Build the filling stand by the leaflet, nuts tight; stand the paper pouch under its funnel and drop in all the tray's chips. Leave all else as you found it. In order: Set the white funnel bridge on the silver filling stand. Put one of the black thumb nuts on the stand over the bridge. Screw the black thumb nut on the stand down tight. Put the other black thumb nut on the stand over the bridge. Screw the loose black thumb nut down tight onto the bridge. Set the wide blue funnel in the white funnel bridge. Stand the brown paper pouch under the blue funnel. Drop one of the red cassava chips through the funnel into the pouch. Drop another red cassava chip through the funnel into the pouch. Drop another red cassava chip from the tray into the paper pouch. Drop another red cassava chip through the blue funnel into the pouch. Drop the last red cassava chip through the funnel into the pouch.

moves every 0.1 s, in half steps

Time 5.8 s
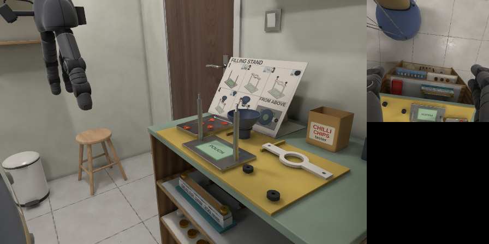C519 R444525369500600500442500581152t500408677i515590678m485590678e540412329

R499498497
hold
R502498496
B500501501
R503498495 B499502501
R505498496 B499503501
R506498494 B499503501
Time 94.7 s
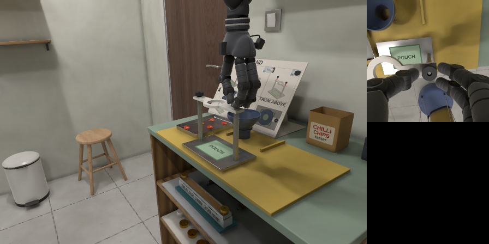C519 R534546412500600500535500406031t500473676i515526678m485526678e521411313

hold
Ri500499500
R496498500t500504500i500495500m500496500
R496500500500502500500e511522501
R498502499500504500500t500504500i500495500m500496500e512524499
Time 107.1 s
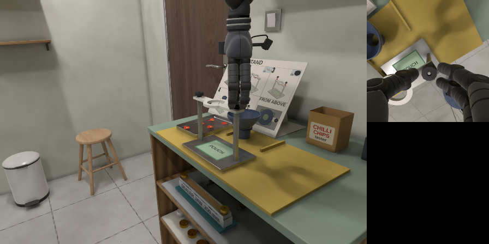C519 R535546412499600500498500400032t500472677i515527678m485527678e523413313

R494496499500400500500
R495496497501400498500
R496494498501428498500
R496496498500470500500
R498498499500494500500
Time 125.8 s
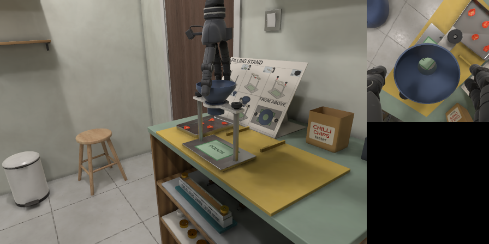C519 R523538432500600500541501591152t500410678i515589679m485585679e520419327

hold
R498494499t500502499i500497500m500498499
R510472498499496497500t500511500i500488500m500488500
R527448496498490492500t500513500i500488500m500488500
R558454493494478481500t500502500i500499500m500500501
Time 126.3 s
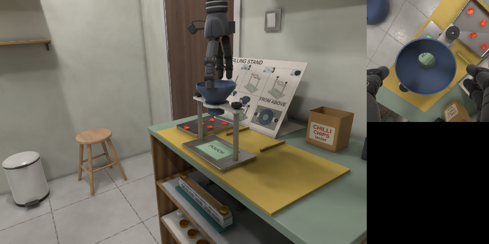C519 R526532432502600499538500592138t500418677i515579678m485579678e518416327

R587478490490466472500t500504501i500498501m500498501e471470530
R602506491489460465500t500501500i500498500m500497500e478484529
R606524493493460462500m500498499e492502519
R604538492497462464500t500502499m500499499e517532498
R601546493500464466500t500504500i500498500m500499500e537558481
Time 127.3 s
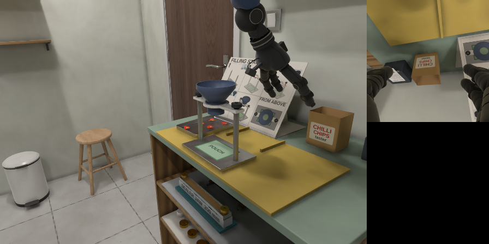C519 R581551429554583515472501596131t500423677i515576679m485576678e531437315

R585556498513468471500
R578554499513472475500e530574435
R563546504513476480500e525574445
R547540509509486487500e514566469
R536534510506494494500
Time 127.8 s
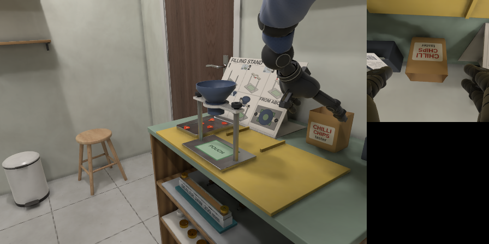C519 R601565430563570534452501588132t500422677i515577678m485577678e538456302

R518518509
hold
hold
R497496496
R500500500t500503500i500497500m500495501
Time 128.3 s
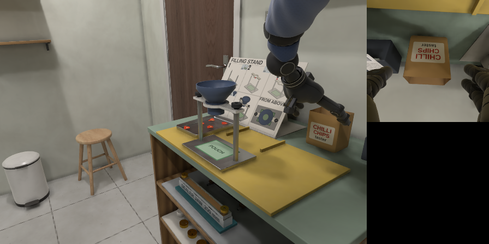C519 R604567431563569535451500587132t500422677i515577678m485577678e538458302

R515518510t500505500i500490500m500494501
R534536521
R541546524501498498500i500496500m500495500
R538540523t500502500i500498500
R530532516t500502500m500496500e491530538
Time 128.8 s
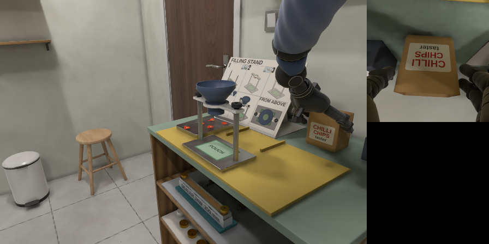C519 R613577436563569536450500587119t500427677i515568678m485569678e537465309

R520520513t500503500e492526532
R508508506i500501500m500501500e496520520
Rt500503500i500497500m500498500
Rt500502500i500499500m500499500
Rt500503500i500498500m500498500
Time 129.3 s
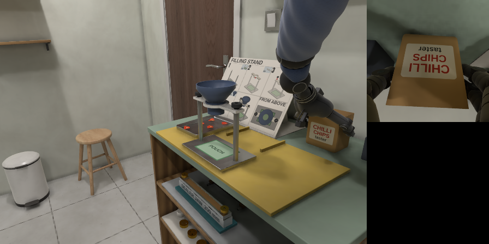C519 R616580438563568536450500587113t500431677i515566678m485567678e536467312

R497496501i500497500m500497500
Rt500510500i500489500m500489500
Rt500510500i500488500m500489500
Rt500509500i500495500m500491500
Rt500506500i500496500
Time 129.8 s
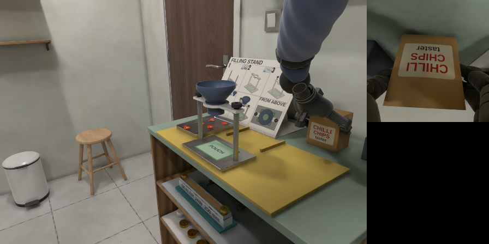C519 R616580438563568536450500587092t500442677i515556678m485556678e536467313

Rt500496500
Rt500497500i500496500m500498500
Rt500498500i500496500m500497500
Rt500502500i500496500m500496500
Ri500496500
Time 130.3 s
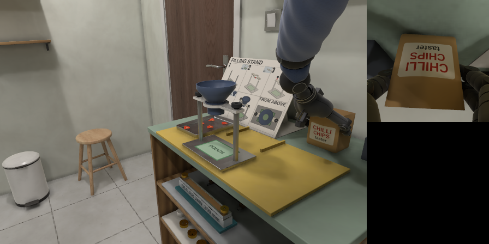C519 R616580438563568536450500587089t500441677i515552678m485552678e536467313

R496494498t500503500m500497500
R491478495t500503500i500497500m500497500
R482458488i500497500
R461450468
R437458444m500498500e512470439
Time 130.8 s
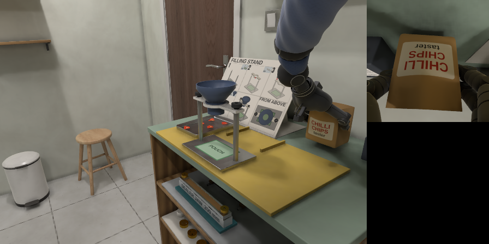C519 R612574435564568536450500587082t500444677i515548678m485549678e537463306

R421470431e513472430
R415482425e511484424
R412488423e509492423
R411492421e507496427
R411490421e506496430
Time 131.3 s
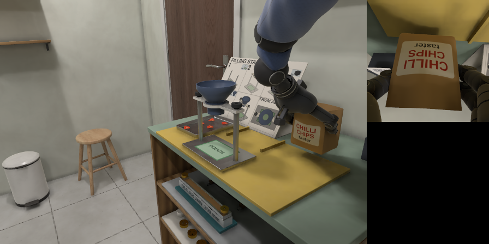C519 R590569415564568537450500587081t500444677i515547678m485547678e540457284

R410490422e502494433
R412488423e500494436
R411492421e499500438
R410492422e499522434
R408490426e499530438
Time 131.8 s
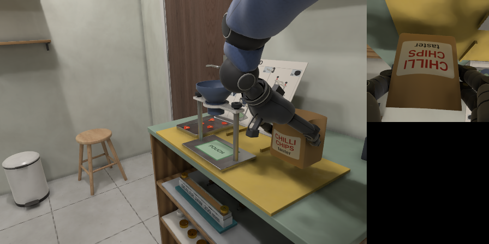C519 R566566394564568537450500586081t500444677i515547678m485547678e540457266

R404488430e499520456
R402484438e498500478
R401484452
R403484466e501484532
R403488487497502501500e501464575
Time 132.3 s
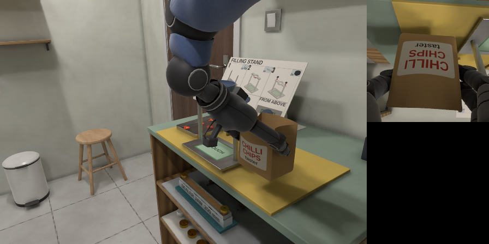C519 R540563378563568538449499586081t500444677i515547678m485547678e540457262

R401488511e498456622
R404492530e493464648
R415498550e485474660
R424504561e477480658
R433506571e465472654
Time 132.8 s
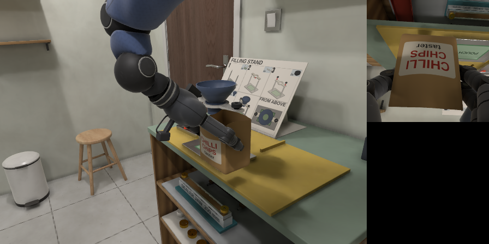C519 R518562387563568537449499586081t500444677i515547678m485547678e537448300

R438508573e456466646
R441506577e451470635
R440510579e452480619
R442514578497500501500e446484609
R454518573e440472599
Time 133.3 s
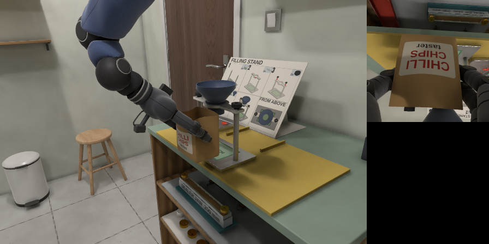C519 R502565409563568536450500587081t500444677i515547678m485547678e522440338

R472524560e448472576
R493528544e475496539
R506526526
R509514509
hold
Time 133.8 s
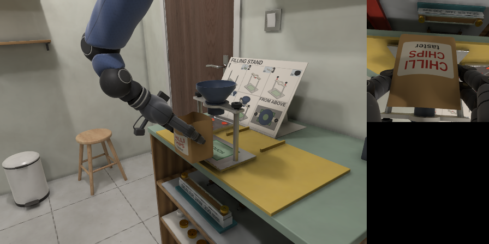C519 R501572419564569536450501587081t500444677i515547678m485547678e514438350

hold
hold
R496498500
hold
hold
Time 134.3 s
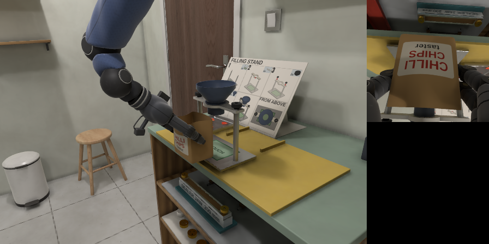C519 R501572419563569536450501587081t500444677i515547678m485547678e514438349

hold
R496498500
hold
hold
R512504507503500499500
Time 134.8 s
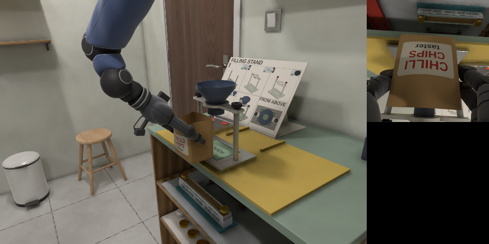C519 R501572419563569536450501587081t500444677i515547678m485547678e514439350

R526510514
R535506519
R538500523
R539496525e518502471
R539496525e517504473
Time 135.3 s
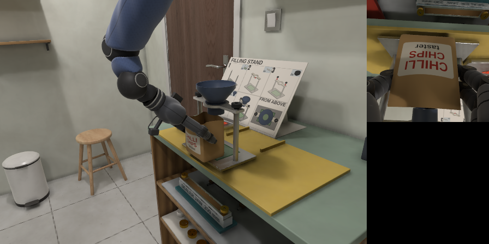C519 R511574425564568536450500587081t500444677i515547678m485547678e518441344

R537494524e528524461
R536496522e537546452
R530500516e529540463
R521504511e516522479
R510502507e506512492
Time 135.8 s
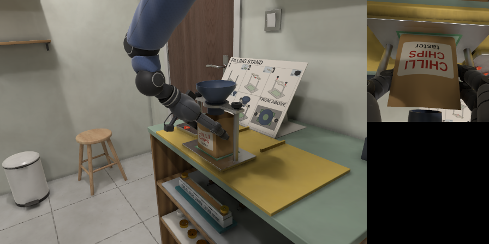C519 R520575430563568536450500587081t500444677i515547678m485547678e524447337

R499498502501498498500
R496496500
hold
hold
hold
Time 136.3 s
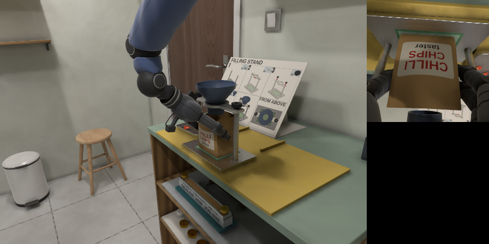C519 R521575431563568537450500586081t500444677i515547678m485547678e524447336

Rt500499500i500501500m500502500
Rt500495500i500508500m500508500
Rt500491500i500515500m500516500
Rt500490500i500516500m500516500
hold
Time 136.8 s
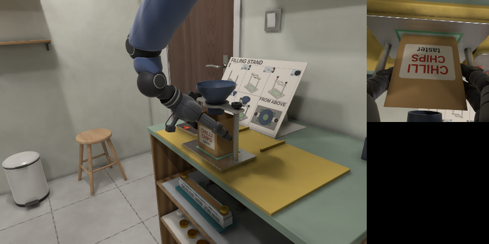C519 R520575431563568537450500586105t500435677i515562679m485563679e524447336

hold
hold
hold
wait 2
R481492490
R453482473
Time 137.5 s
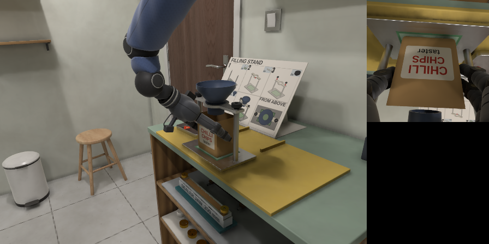C519 R518574429563568537449500586110t500433677i515565678m485565678e524447337

R433472464e487486520
R429470462e479478530
R445478471e481482526
R474490486
hold
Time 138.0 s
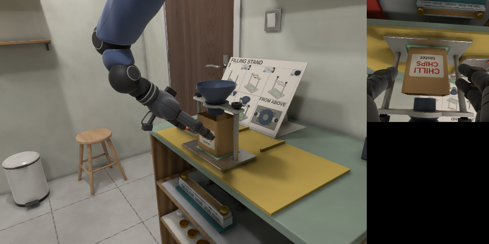C519 R506569422563568537449500586110t500433677i515565678m485565678e520442342

R498498499
hold
R496496495
R495496488500502500500 B503500502
R496496478 B506500505
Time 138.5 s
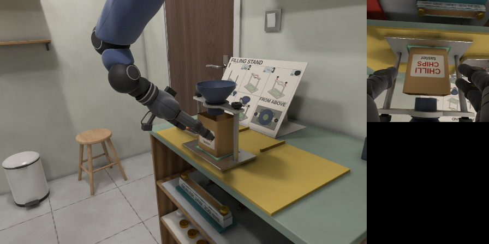C519 R505569421563568537450500586110t500433677i515565678m485565678e520442343

R500500470500504500500 B509500507
R502500462 B512500509
R500498457500504500500 B513500511
R499496454500506500500 B514500511
R498494453498506499500 B514500511
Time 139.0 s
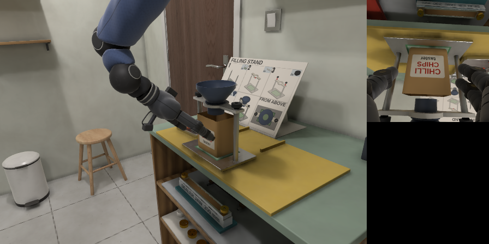C519 R506569422563568537450499586110t500433677i515565678m485565678e524442350

R499496456498504499500e502494492 B513500511
R498498461498504499500e505498491 B512500509
R496498469500504500500e504500493 B510500507
R498498478e499500497 B507500506
R498496487
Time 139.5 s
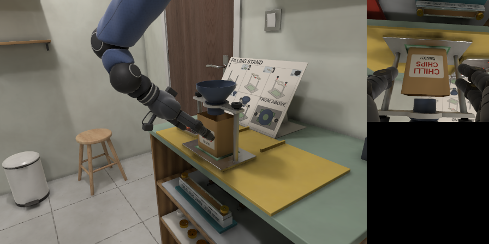C519 R506570422563568537449499586110t500433677i515565678m485565678e526440360

hold
hold
hold
hold
R478466507497488505500t500506500i500496500m500496500
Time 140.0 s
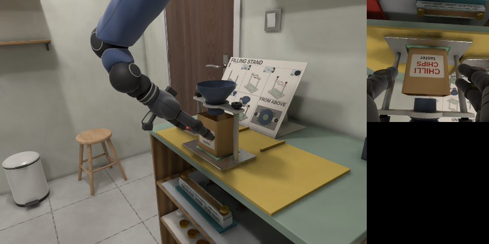C519 R505569422562569538449500586109t500433677i515565678m485565678e526440360

R458432514493476510500t500513500i500489500m500489500
R444406515492468511500i500489500m500489500e537448402
R437396521490464515500i500489500m500489500e536450390
R440392531487460516500t500504500i500489498m500489498e535456383
R450392543484456517500t500503499i500488493m500488493e528462388
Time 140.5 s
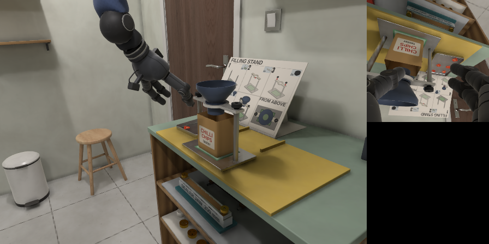C519 R491544429541579546424501565079t500446677i515548677m485548677e533426338

R473398563483452516500t500505500i500488488m500488488
R499410579481452515500t500510493i500487484m500487484
R529430595479452514500t500512489i500489489m500489489
R552450603480454512500t500512485i500491494m500491494e506508489
R564480605480452508500t500511487i500498498m500498498e497510523
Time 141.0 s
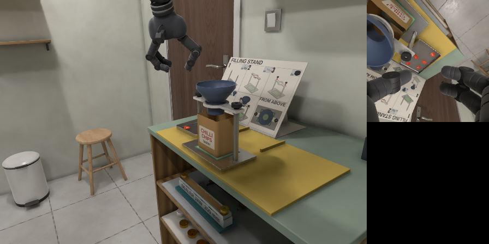C519 R496527452512591540404500528045t500462663i515530660m485530660e536422325

R566506601479452505500t500508492i500497499m500497499e490518553
R563542590479454505500t500506497m500498500e484530577
R557570576481456501500t500499504i500499500m500499500e477534590
R549592558480458499500t500494506i500498500m500498500e472540594
R538602543482460495500t500498500i500499500m500499500e469548597
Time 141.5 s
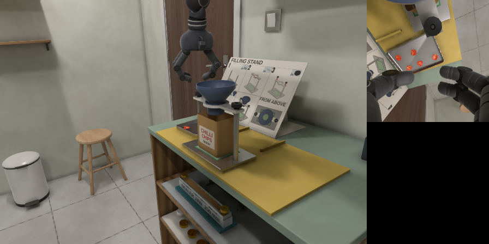C519 R512544472495598521401499486041t500465663i515528660m485528660e529428347

R534610539483462493500t500502497e462552600
R532610538483464493500e453554604
R531610539486464492500t500503498e451568605
R532606538487466491500t500503499e453586597
R527596530488472489500t500503500e455592585
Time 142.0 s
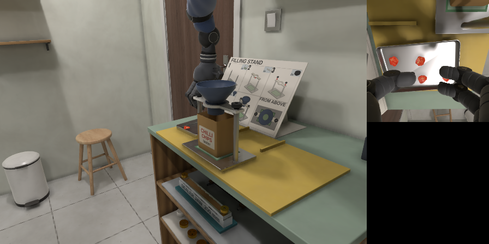C519 R521574482495600505411498454036t500469658i515528660m485528660e518443373

R519586524491476491500e456588574
R512570516493482492500e465570554
R505554507497488494500
R501530503498494495500
hold
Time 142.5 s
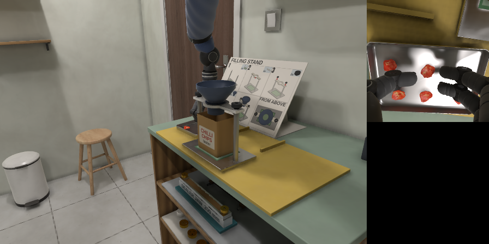C519 R524589486499600500418499443034t500471659i515528660m485528660e510458385

hold
R496498498
R496500498
R498510499
R499520497
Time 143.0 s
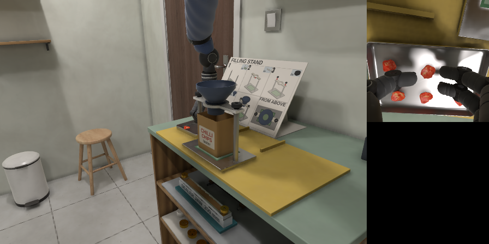C519 R524590486500600500418500443034t500471659i515528660m485528660e510459385

R497522496500502500500
R497518496
R498508499
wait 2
R496496498
Rt500503500i500497500m500497500
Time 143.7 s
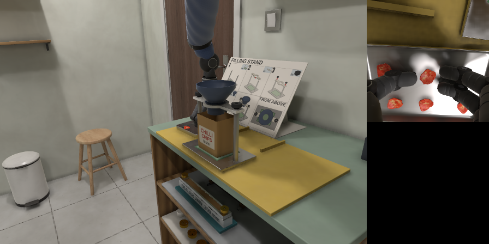C519 R524594485500600500417500444034t500471659i515528660m485528660e510462385

Rt500504500i500495500m500495500
Rt500504500
Rt500504500i500495500m500495500
Ri500495500m500495500
Rt500503500i500495500m500495500
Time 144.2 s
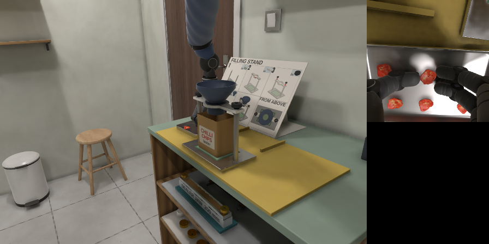C519 R524594485500600500417500444022t500476659i515521660m485521660e510462385

Rt500503500i500495500m500495500
Rt500504499i500495500m500495500
Rt500499499i500499500m500500501
Rt500501499m500499499
R498496499m500498498
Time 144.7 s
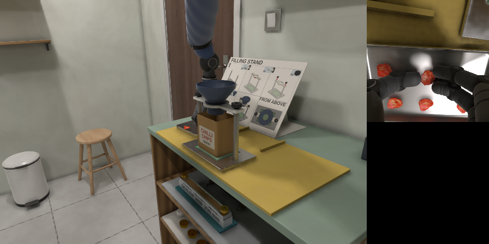C519 R524594485500600500417500444017t500478658i515517660m485518660e510462385

R497478496t500503499i500499500
R498454495m500498499
R499422488
R500400482
R503384477e508430477
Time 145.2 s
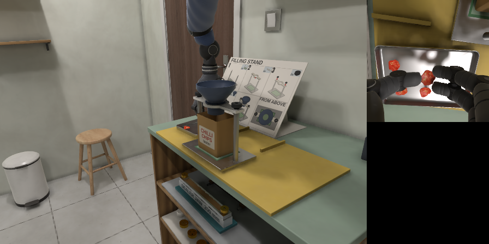C519 R525580483500600500417500444016t500478659i515516660m485518660e513452380

R503380472
R504382468i500499499m500497499
R504386459
R504394446
R504402429e523442440
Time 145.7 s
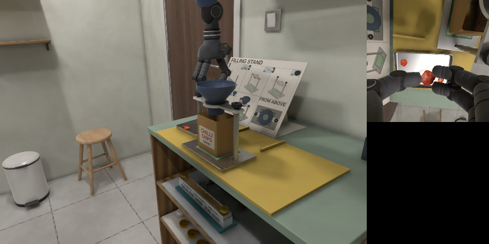C519 R526549473500600501417501444016t500478659i515516659m485518660e519431366

R502420412i500499500e530446423
R502436399
R497454392
R490466392
R484482403
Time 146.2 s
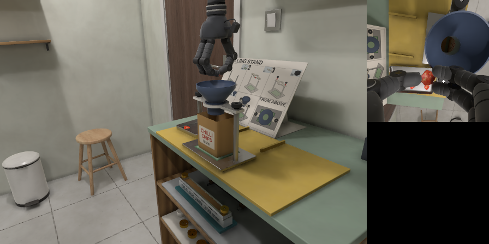C519 R526534446501600501417501444016t500478659i515516660m485518660e530420340

R479496416e524496434
R481512438
R488524459
R492520482
hold
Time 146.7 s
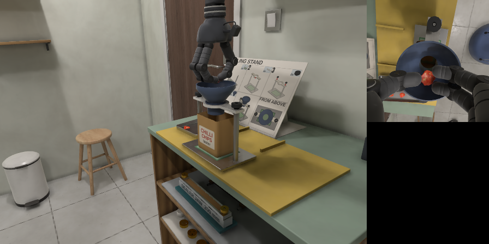C519 R523537432500600500417500444016t500478659i515516660m485518660e534421328

hold
R496496498
hold
hold
hold
R497496501
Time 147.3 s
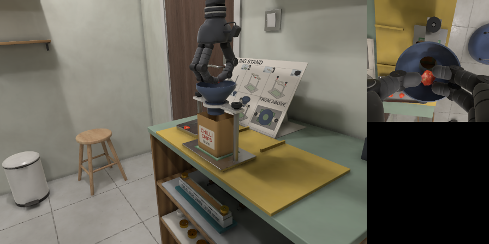C519 R523537432500600500417500444016t500478659i515516660m485518660e534421328

hold
hold
hold
Rt500501499m500499500
Rt500501500i500499500m500499500
Rt500498500i500501500m500501500
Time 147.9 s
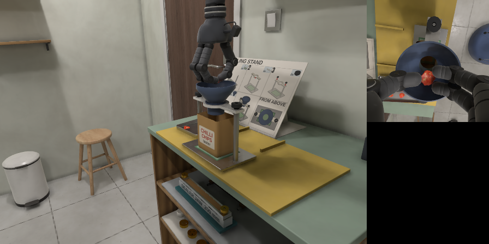C519 R523537432500600500417500444016t500478659i515516660m485518661e534421328

Rt500497500i500503500m500503500
Rt500495500i500505500m500505500
Rt500494500i500510500m500509500
hold
Rt500498500
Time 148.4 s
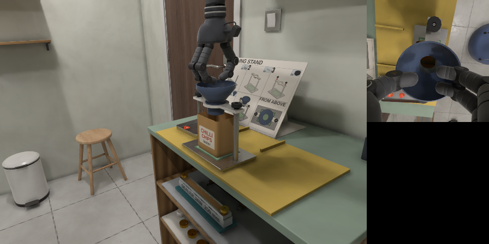C519 R523537432500600500417500444031t500472659i515525660m485526661e534421328

hold
hold
hold
hold
R497488510
R495474534
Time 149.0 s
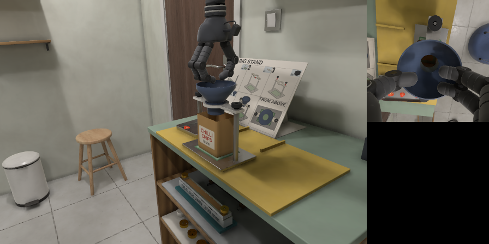C519 R523536434500600500417500444033t500471659i515527660m485527661e534420329

R494470562501500498500
R492482591502500496500
R493504607502500496500e460508601
R492526609503500495500
R489544601
